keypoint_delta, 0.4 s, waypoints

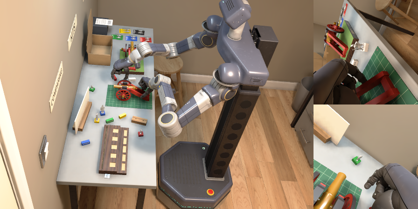R -68 1239 1493, -6 100 -1, -100 -6 1, 31, tips 13 15 124, 15 79 126, 7 44 75, -10 40 66, -21 39 59. L 68 1281 1431, -49 87 -1, 1 0 -100, 26, tips 16 -19 124, 17 -74 125, 7 -45 63, -10 -43 56, -22 -42 51. Base. Camera 2138, 8 69 72, 99 -12 0

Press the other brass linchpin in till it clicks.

R500524499505501500496500501t505498501i500500500m500500500r500500500l499500500 L499504500503502514503502483t508461486i504539484m500500500r500500500l501501501 B500500500
